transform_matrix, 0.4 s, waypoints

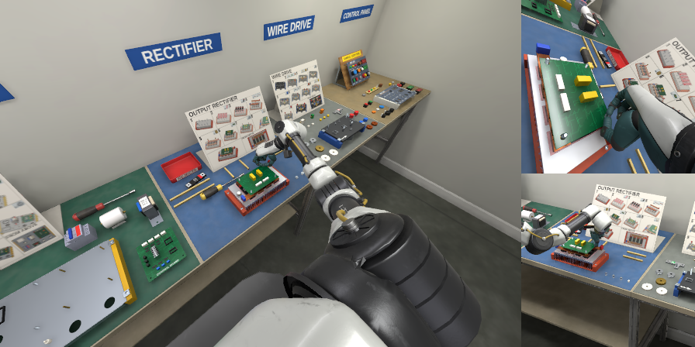R 509 -441 80, 6 5 -100, 73 68 8, 0, tips 18 37 105, 19 54 107, 6 45 63, -10 42 56, -22 42 51. Base. Head -39 48. Camera 52 -55 698, 52 -42 -75, -63 -77 0
matrix: -0.685 0.726 0.060 0.509 0.728 0.683 0.054 -0.441 -0.002 0.081 -0.997 0.080; gripper: 0.000; thumb: 0.018 0.037 0.105; index: 0.019 0.054 0.107; middle: 0.006 0.045 0.063; ring: -0.010 0.042 0.056; little: -0.022 0.042 0.051
base: 0.000 0.000 0.000
head: -0.685 0.838

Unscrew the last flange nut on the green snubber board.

matrix: -0.880 0.475 0.032 0.510 0.476 0.876 0.077 -0.440 0.009 0.083 -0.996 0.081; thumb: 0.019 0.047 0.101; index: 0.021 0.044 0.102; middle: 0.006 0.044 0.063; ring: -0.010 0.043 0.057; little: -0.021 0.041 0.052
